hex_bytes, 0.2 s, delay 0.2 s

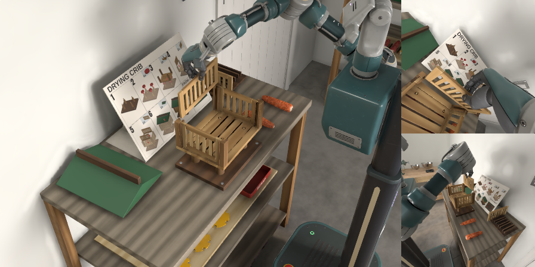R -22 923 1267, 16 97 17, -85 5 53, 4, tips 15 38 124, 21 58 124, 4 57 122, -10 40 66, -21 39 60. Base. Camera 2063, -1 68 73, 100 2 0

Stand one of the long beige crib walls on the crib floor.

818809835800800800FFF800800800800800800800800800800800800800800800800800800
